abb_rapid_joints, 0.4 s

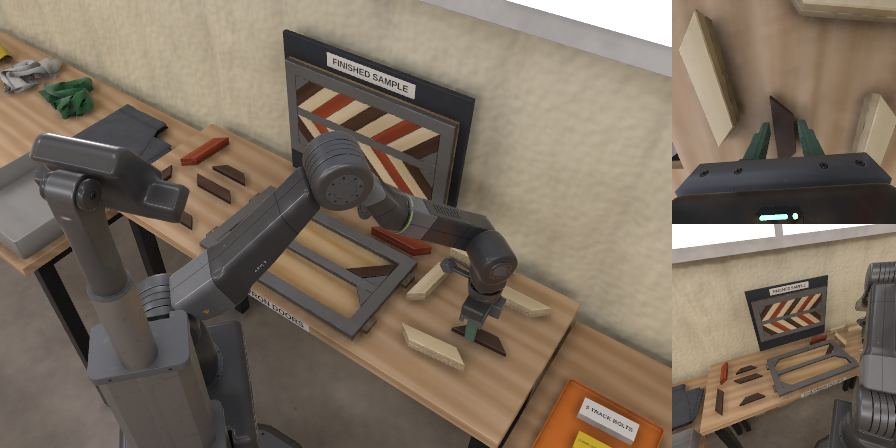R joints 88 57 63 0 60 -133, 16 -623 28, 0 0 -100, 70 -71 0, 39. Torso joints 478. Base. Camera -690 -170 1124, 70 -15 -70, -21 -98 -1
MoveAbsJ [88.0,56.6,63.4,-0.2,59.8,-132.6], vmax, fine, tool0;
g_MoveTo 39.2;
Set_torso [477.9];
Set_base [0.0,0.0,0.0];

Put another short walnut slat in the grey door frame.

MoveAbsJ [88.0,57.5,63.6,-0.2,58.8,-132.6], vmax, fine, tool0;
Set_base [-0.1,0.2,0.0];
